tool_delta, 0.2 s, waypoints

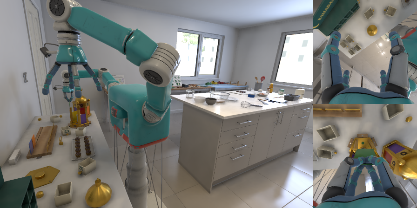R -718 346 1269, -4 99 9, 31 -8 95, 2, tips 0 -7 122, 8 0 122, 0 8 123, -8 0 122. L -246 93 471, 0 100 0, -55 0 83, 126, tips 0 73 123, 73 0 123, 0 -73 123, -73 0 123. Base. Camera 577, 1 27 96, 100 -4 0

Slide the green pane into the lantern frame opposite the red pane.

R502502503504497500498t500514491i480498486m501479485r518498489 B500500500
